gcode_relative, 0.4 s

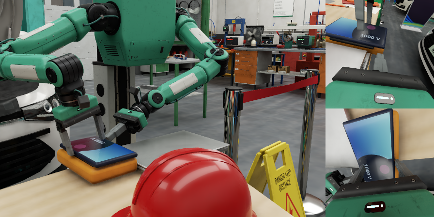R 467 -550 820, 1 25 -97, -5 -97 -25, 91. L 399 -423 792, 0 -90 -43, -100 0 0, 0. Camera 1227 -1020 1109, -69 69 -22, 71 70 0

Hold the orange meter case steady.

T1 G91 G1 X0.2 Y4.1 Z0.1 A0.0 B0.0 C0.0 S89.9
T2 G91 G1 X0.6 Y0.1 Z-0.1 A0.0 B0.0 C0.0 S0.4
